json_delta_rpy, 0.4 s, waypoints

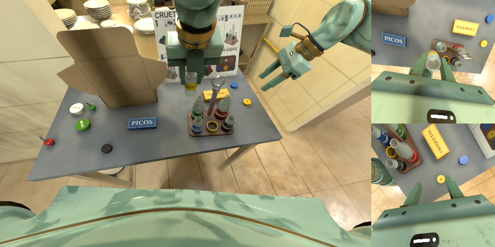R 530 -275 154, 6 41 -91, 99 -15 0, 59. L 432 1 234, 21 3 -98, 11 -99 0, 35. Base. Camera 144 4 470, 51 2 -86, 4 -100 0

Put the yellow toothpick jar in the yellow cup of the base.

{"right": {"position": {"x": 0.1, "y": -0.5, "z": -0.6}, "rotation": {"roll": 0.2, "pitch": -0.1, "yaw": -0.1}}, "left": {"position": {"x": -31.5, "y": -88.3, "z": -51.7}, "rotation": {"roll": 0.0, "pitch": 0.1, "yaw": -0.1}, "grip": 0.23}, "base": {"forward": 0.1, "left": 0.1, "turn_left": 0.0}}
